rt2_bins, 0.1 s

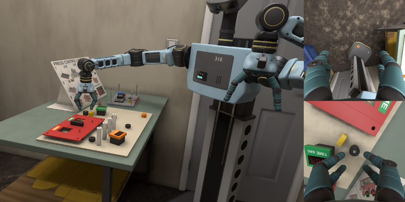R 494 -482 851, 0 0 -100, 93 -38 0, 42, tips 18 -29 131, 19 29 131, -19 29 131, -19 -29 131. L 301 300 1091, 0 0 -100, 48 -88 0, 112, tips 19 66 131, 19 -66 131, -19 -66 131, -19 66 131. Base. Camera 896 601 1237, -59 -76 -28, -80 59 9

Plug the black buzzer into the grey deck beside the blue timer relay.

0 128 128 125 128 128 128 161 128 128 128 128 128 128 128 128 128 128 128 128 128 128 128 128 128 128 0 128 128 128 128 128 128 128 128 128 128 128 128 128 128 128
